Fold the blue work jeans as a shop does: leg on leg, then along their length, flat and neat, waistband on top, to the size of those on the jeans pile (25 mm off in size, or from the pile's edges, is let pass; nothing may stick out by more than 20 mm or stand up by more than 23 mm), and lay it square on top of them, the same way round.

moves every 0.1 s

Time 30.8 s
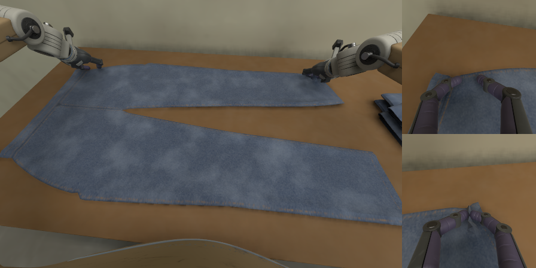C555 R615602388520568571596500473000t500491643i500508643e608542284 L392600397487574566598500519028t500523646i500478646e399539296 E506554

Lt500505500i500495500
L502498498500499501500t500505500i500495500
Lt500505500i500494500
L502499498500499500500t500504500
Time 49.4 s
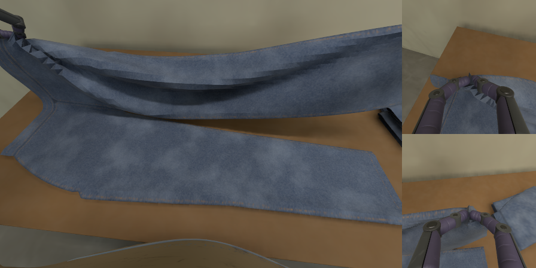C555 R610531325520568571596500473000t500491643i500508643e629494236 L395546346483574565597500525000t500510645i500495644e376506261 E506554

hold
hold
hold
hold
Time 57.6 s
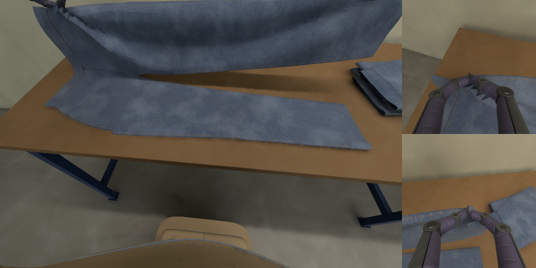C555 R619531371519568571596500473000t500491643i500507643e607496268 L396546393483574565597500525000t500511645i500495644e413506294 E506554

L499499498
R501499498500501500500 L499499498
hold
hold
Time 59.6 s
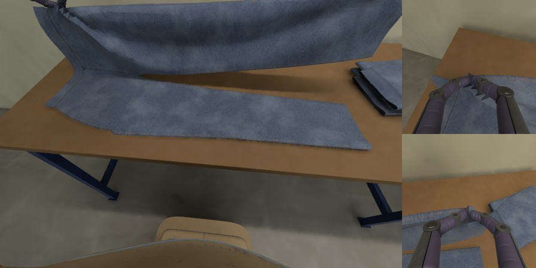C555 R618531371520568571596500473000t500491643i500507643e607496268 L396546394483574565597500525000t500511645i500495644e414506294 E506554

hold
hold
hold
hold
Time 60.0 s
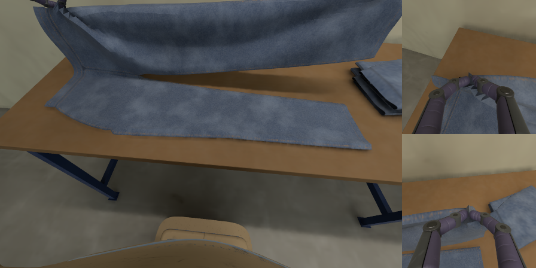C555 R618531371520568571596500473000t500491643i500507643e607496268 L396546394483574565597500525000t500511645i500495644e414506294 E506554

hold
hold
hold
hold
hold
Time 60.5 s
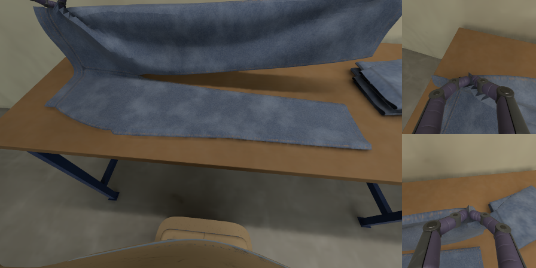C555 R618531371520568571596500473000t500491643i500507643e607496268 L396546394483574565597500525000t500511645i500495644e414506294 E506554

hold
hold
hold
hold
hold
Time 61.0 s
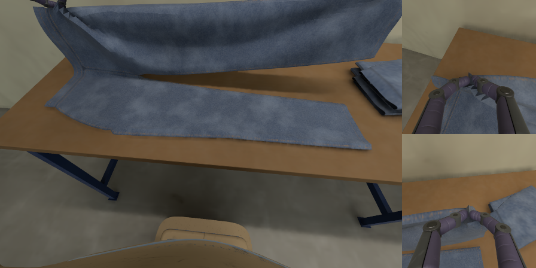C555 R618531371520568571596500473000t500491643i500507643e607496268 L396546394483574565597500525000t500511645i500495644e414506294 E506554

B496500500
B485500500
B471500500
B465500500
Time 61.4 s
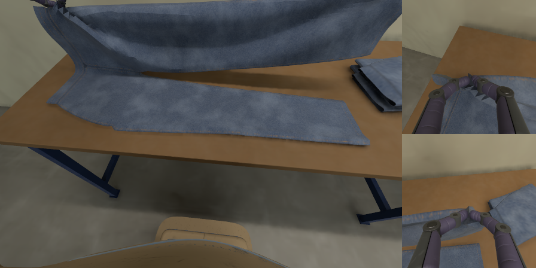C556 R618532370520568570596500473000t500491643i500507643e607496266 L396546393483574565597500525000t500511645i500495644e414506292 E506554

B468500500
B481500500
hold
hold
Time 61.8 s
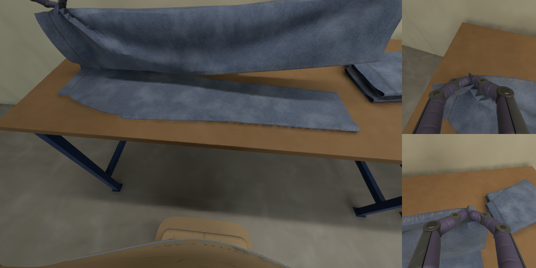C555 R619531372520568571596500473000t500491643i500507643e607497270 L396546394483574566597500525000t500510645i500495644e415507296 E506554

hold
hold
hold
hold
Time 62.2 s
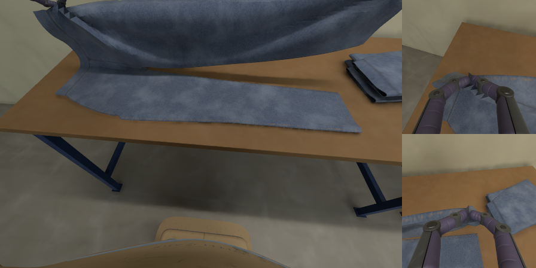C555 R618531371520568571596500473000t500491643i500507643e607496268 L396546394483574565597500525000t500511645i500495644e414506294 E506554

hold
hold
hold
R500499498 L501499496
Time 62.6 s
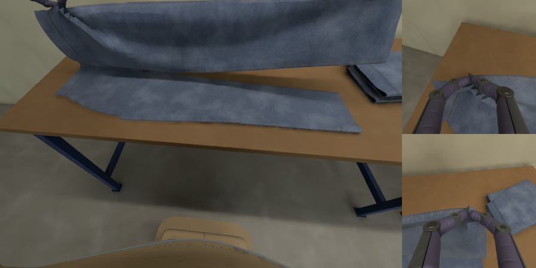C555 R618531371520568570596500473000t500491643i500507643e607496268 L396546394483574565597500525000t500511645i500495644e414506294 E506554

R500499498
hold
L499498497
hold
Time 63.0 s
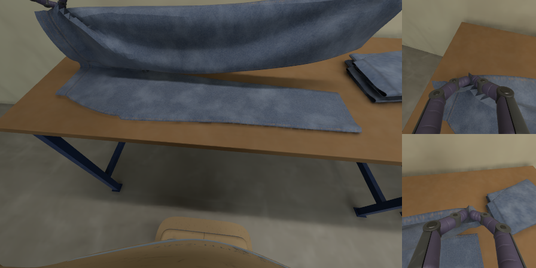C555 R618531371520568570596500473000t500491643i500507643e607496268 L397546394483574565597500525000t500510645i500495644e414506294 E506554

hold
hold
R500501494 L499502494
R500504490501499500500 L499504491
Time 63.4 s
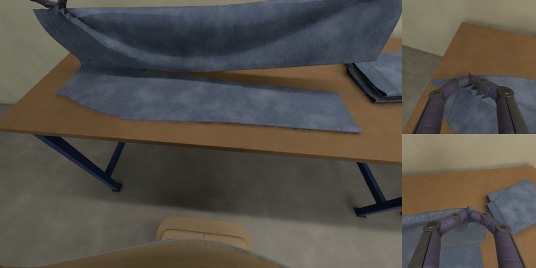C555 R618532371520568571596500473000t500491643i500507643e608496268 L396546394483574565597500525000t500510645i500495644e413506293 E506554

R500505487502499499500 L499504489501500501500
R500506486 L499505488502500501500
R499508485502500500500 L498506488503500501500
R499509485502500500500 L498507488503500500500
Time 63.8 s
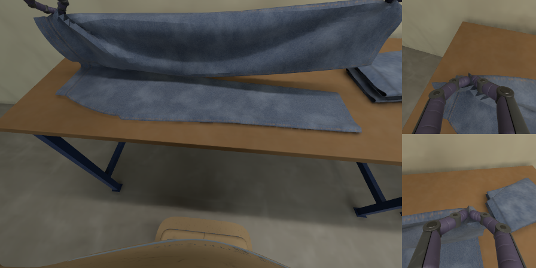C555 R618535366520566572596500473000t500491643i500507643e616497262 L396549390482572567597500525000t500510645i500495644e402506288 E506554

R499511484502500499500 L499508487503500500500
R499513483503500499500 L499508487504500501500
R499514482503500499500 L498509487504500501500
R499515482503500499500 L499510486504500501500
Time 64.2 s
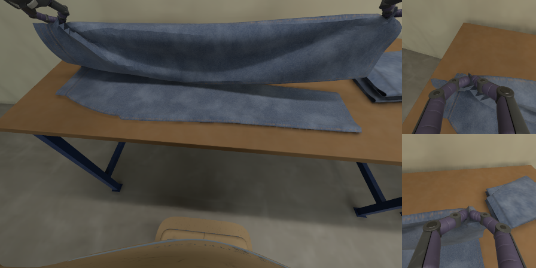C555 R617541359521563575596500473000t500491643i500507643e624500257 L396553385481568571597500525000t500510645i500495644e392508283 E506554

R499515483503500500500 L499511486504500501500
R499517483503500500500 L499512486504500501500
R499518483503500499500 L498513487504500501500
R499519483503500499500 L498513487504500501500
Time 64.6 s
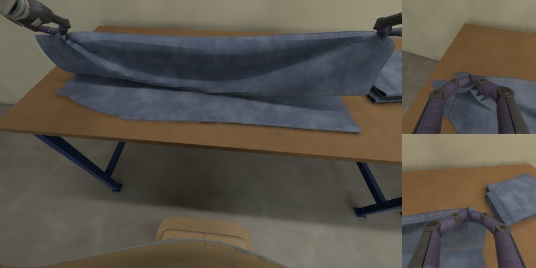C555 R616549353521559578596500474000t500491643i500507643e630505252 L395559380480563575597500525000t500510645i500495644e385512278 E506554

R499519483503500499500 L499513487505500501500
R499518483503500499500 L499513487505500501500
R499517483503500499500 L498513486505500501500
R499517482504500499500 L498513485505500501500
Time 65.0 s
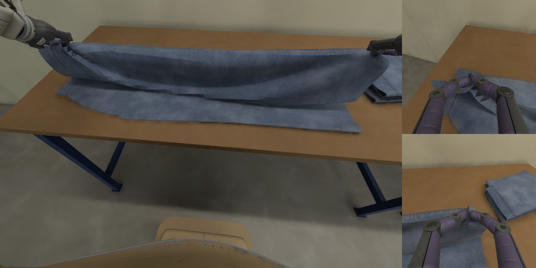C555 R616557346522554581596500474000t500491643i500507643e635511248 L395565375479557579597500525000t500510645i500495644e378517274 E506554

R498517481504500499500 L498513485505500501500
R498517482504500499500 L498512486505500501500
R499517483503501499500 L498512487504500502500
R499517483503501499500 L499513487504500502500
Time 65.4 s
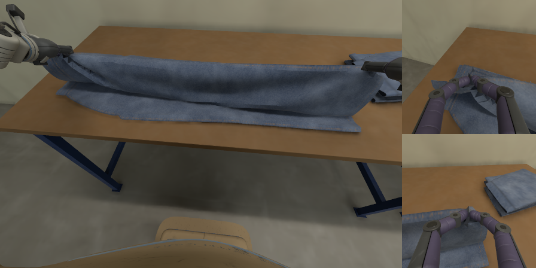C555 R615563340523550584596500474000t500491643i500507643e639516245 L394570370479552583597500525000t500510645i500495644e374523269 E506554

R499518484503500499500 L499513487505500501500e490520490
R499518484504500499500 L498513487505500501500
R499518485504500499500 L498512488505500501500
R499517487503500499500e507523493 L499511489504500501500
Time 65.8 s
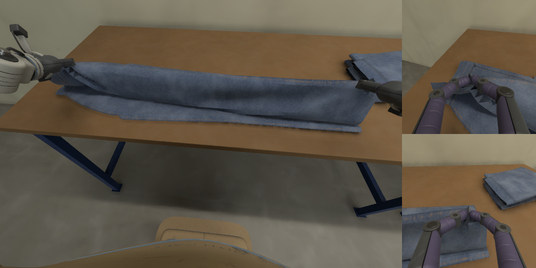C555 R615572333524544586596500473000t500491643i500507643e642523242 L394576365478545586597500525000t500510645i500495644e370530264 E506554

R500517488502500499500e507524491 L499512490503500501500
R500516488 L499512491
R500515489 L499512491
R499514491 L500510492501500500500
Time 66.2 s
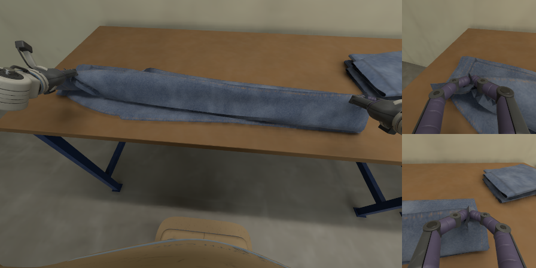C555 R614580329524543587596500473000t500491643i500507643e645532238 L393582361477543588597500525000t500510645i500495644e368534261 E506554

R499514492 L500510492
R499513492 L499509493e497510495
R499511493 L499507494
R500510494 L499507495
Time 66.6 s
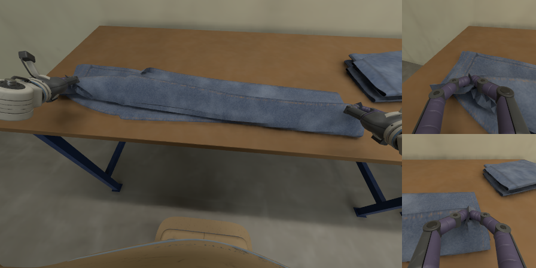C555 R614586326525543587596500473000t500491643i500507643e646537234 L393587358477542588597500525000t500510645i500495644e366537259 E506554

R500508495 L500506496
R501506496 L500505496
R501503497 Lt500471482i500536474
Lt500476487i500529481
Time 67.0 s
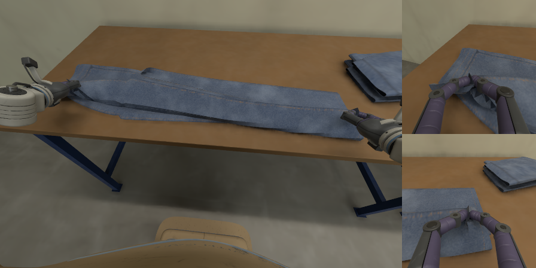C555 R614589325525543587596500473000t500491643i500507643e647540231 L393589357477542588597500525000t500510645i500495644e366538258 E506554

Lt500482491i500522488
Lt500486493i500517491
R501499499
Lt500485493
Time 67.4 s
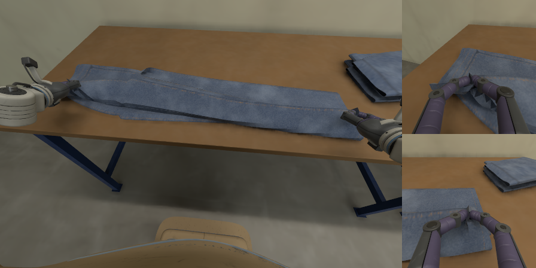C555 R614589325524543587596500473000t500491643i500507643e647540231 L393589357477542588597500525000t500511645i500495644e366538258 E506554

hold
L499498500
hold
hold
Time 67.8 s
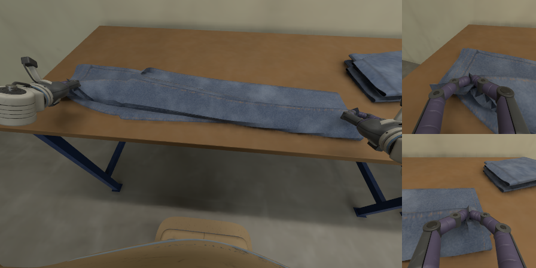C555 R614589325524543587596500473000t500491643i500507643e647540231 L393589358477542588597500525000t500511645i500495644e366538258 E506554

hold
hold
L500499499
hold
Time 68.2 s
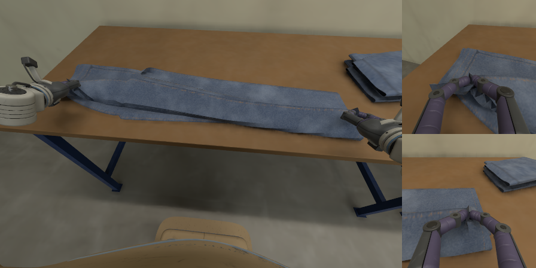C555 R614589325524543587596500473000t500491643i500507643e647540231 L393589358477542588597500525000t500511645i500495644e366538258 E506554

hold
hold
R501492501501500500500 L500494501501500500500
R501486504502500501500 L500490502502500500500
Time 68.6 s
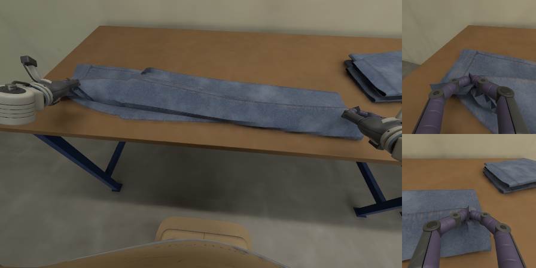C555 R614587325524542588596500474000t500491643i500507643e647540231 L393588358477541588597499525000t500511645i500495644e366538258 E506554

R502482506503501501500 L500487503502500499500
R502480506503501501500 L501486503503499499500
R502478507503501501500 L501485504503499499500
R503478508503501501500 L501485505503499499500
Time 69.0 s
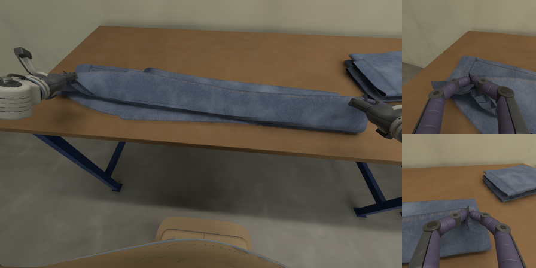C555 R614579329524538589596503473000t500491643i500507643e646536233 L393582360477538589597497526000t500511645i500495644e366537258 E506554

R503476510504501501500 L500483506504499499500
R503476510504502501500 L500483506504499499500
R503475510504502501500 L501482507504499499500t500483492i500519490
R503475512504501501500 L501482508504499499500t500480490i500524486
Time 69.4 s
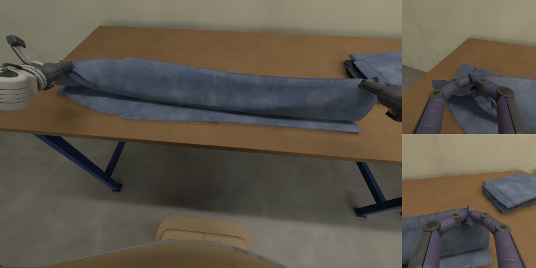C555 R615568334525533591596507472000t500491643i500507643e645532237 L393575364477534591596494527000t500511645i500495644e367536259 E506554

R503476513504501501500 L501483508504499498500t500477487i500528482
R503476513504501501500 L501483508504499498500t500474485i500532479
R502477514505501501500 L500483509505499499500t500471482i500535474
R502479515505501502500 L501483510505499499500t500468479i500538470
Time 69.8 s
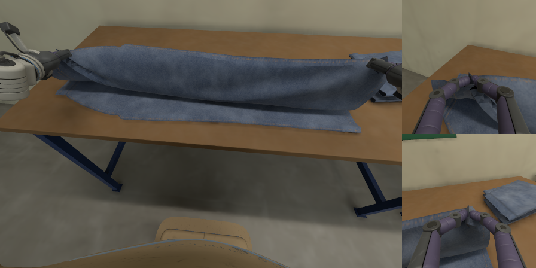C555 R616560339525529592595510471000t500491643i500507643e644529240 L394570367476529593596490527000t500511645i500495644e368535261 E506554

R503482516505502502500 L501483510505499498500
R503485516505502501500 L500485511505499498500
R503487517505501501500e497496508 L500486511505499498500
R503488517505500502500 L501486511505499498500
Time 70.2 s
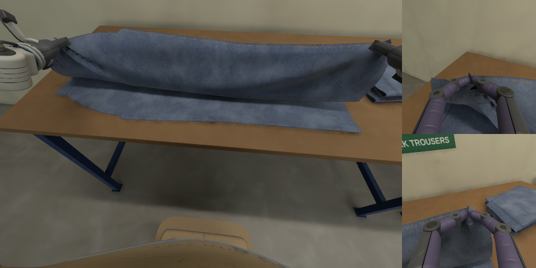C555 R617553348526523594594515470000t500491643i500507643e642527243 L394563373476523594595485528000t500511645i500495644e369534264 E506554

R503488517505500503500 L501486512505499498500
R503490517505501502500 L501487513505499498500
R502490517505501502500 L500489513504499497500
R502491517505501502500 L500489512504500497500
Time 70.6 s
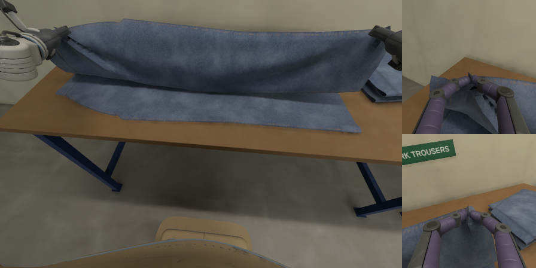C555 R618549356526518595593521470000t500491643i500507643e641527247 L395558379476518595594479527000t500511645i500495644e371533268 E506554

R503492517505500502500 L500489512505500498500e506496511
R503492517505500502500 L501490513505499498500
R503493517505501502500 L501491512504499498500
R503495516504501502500 L501493511504499498500
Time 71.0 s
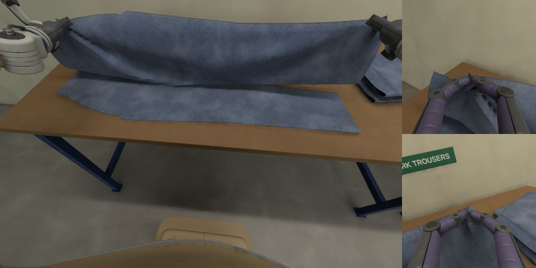C555 R618547364527512596592526471000t500491643i500507643e639527251 L396555385476513596593475527000t500511645i500495644e373532271 E506554

R502496515504500502500 L500492511504499498500
R503496514504500501500 L500493511503499498500t500469480
R503497512503501501500 L500495509503500498500
R502498511503501501500 L500496509503500499500
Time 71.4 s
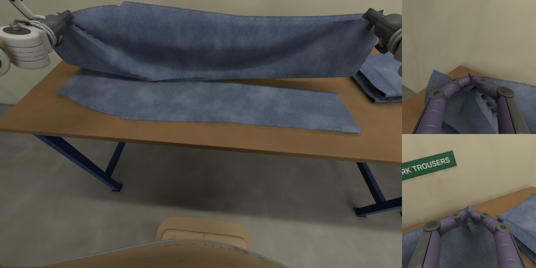C555 R619546370527509596591529472000t500491643i500507643e637527255 L396553390476509597592471526000t500511645i500495644e376532275 E506554

R502497511503500501500 L500496508503499499500
R503498509503500501500 L500496506
R502499504 L499497503
L499498500501500500500
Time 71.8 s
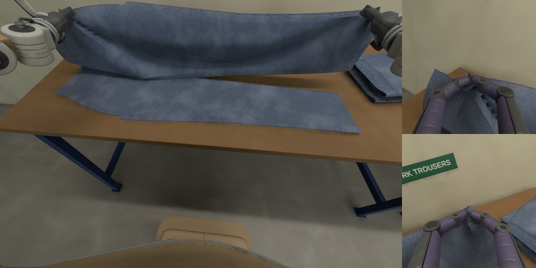C555 R619546374526506596591531473000t500491643i500507643e635528258 L396552392475507597592470526000t500511645i500495644e377532277 E506554

hold
hold
hold
hold
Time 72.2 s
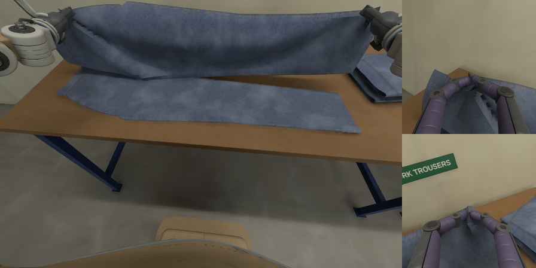C555 R619546374526506596591531473000t500491643i500507643e635528258 L396552392476507597592470525000t500511645i500495644e377532277 E506554

hold
hold
hold
R502498499
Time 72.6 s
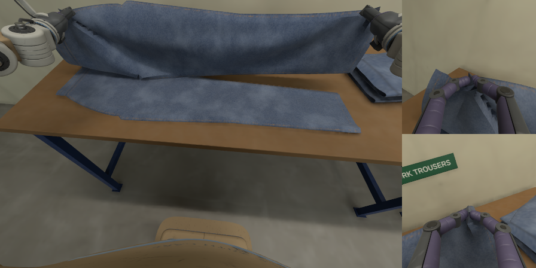C555 R619546374526506596591531473000t500491643i500507643e635528258 L396552392476507597592470525000t500511645i500495644e377532277 E506554

hold
hold
hold
hold
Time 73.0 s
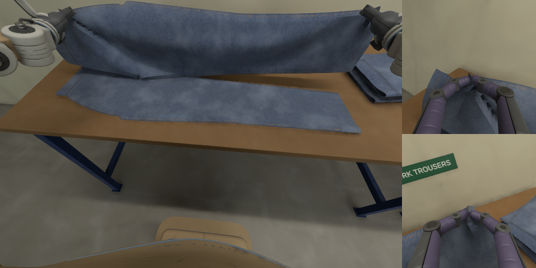C555 R619545374526506596591531473000t500491643i500507643e635528258 L396552392476507597592470525000t500511645i500495644e377532277 E506554

hold
hold
hold
hold
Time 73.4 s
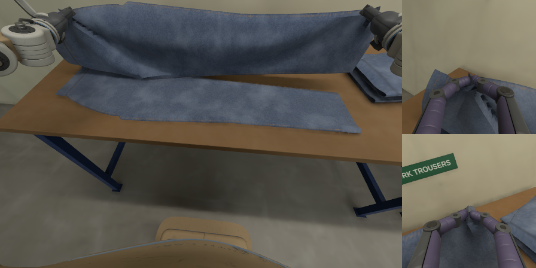C555 R619545374526506596591531473000t500491643i500507643e635528258 L396552392476507597592470525000t500511645i500495644e377532277 E506554

hold
hold
hold
hold
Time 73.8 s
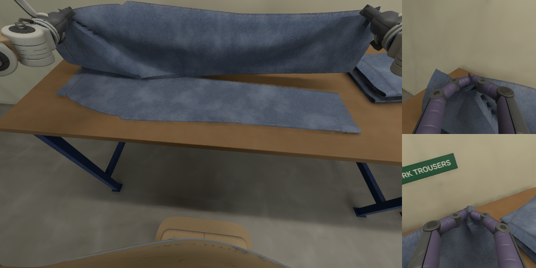C555 R619545374526506596591531473000t500491643i500507643e635528258 L396552392476507597592470525000t500511645i500495644e377532277 E506554

hold
hold
hold
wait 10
R502497501500501500500 L499497503
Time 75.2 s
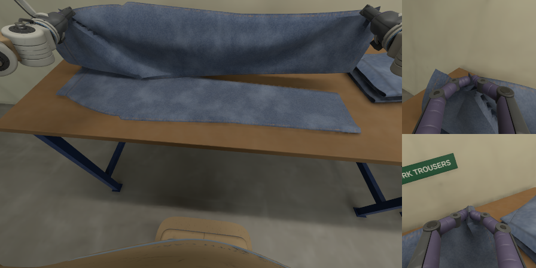C555 R619545374526506596591531473000t500491643i500507643e635528258 L396552392476507597592470525000t500511645i500495644e377532277 E506554

R503494504 L500496507
R503492507 L500495510
R503491508 L500494512
R503490509 L500493514
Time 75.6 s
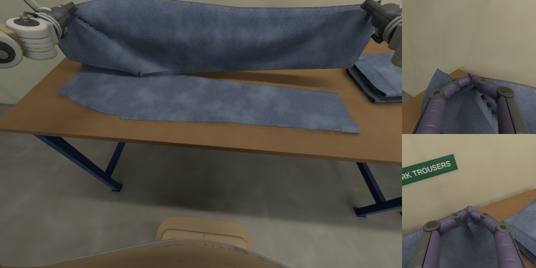C555 R619543377527507596591531473000t500491643i500507643e634527260 L397551397476507597592470525000t500511645i500495644e380531280 E506554

R504489510 L500493515500499499500
R504488510 L500493515
R504488511 L500493515
R504489511 L499493515
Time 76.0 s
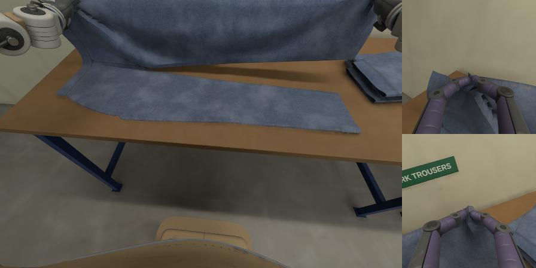C555 R620538383527507596591531473000t500491643i500507643e631525263 L397548405475507597591469526000t500511645i500495644e385531285 E506554

R504488510 L499493515
R504489509500501500500 L499492514
R504490508 L499493512
R503492507 L499494510
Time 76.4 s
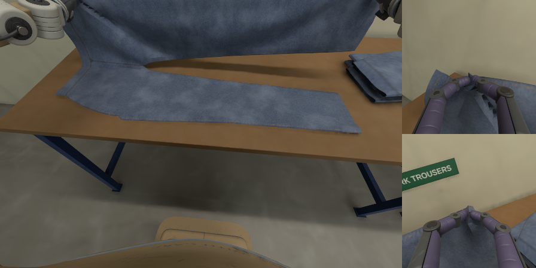C555 R621534388527507596591531472000t500491643i500507643e628524266 L398546411476507597592469526000t500511645i500495644e390530289 E506554

R503493505 L499495508
R503495502
hold
L497498498
